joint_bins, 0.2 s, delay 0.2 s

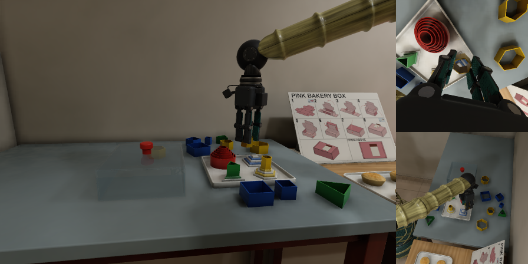R joints 133 46 42 104 -65 -71 22, 734 -297 89, 1 -1 -100, 34 -94 1, 34. Torso joints 522. Camera 234 107 233, 88 -42 -21, -42 -91 1

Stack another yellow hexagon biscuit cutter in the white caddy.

138 133 125 144 127 128 145 71 128
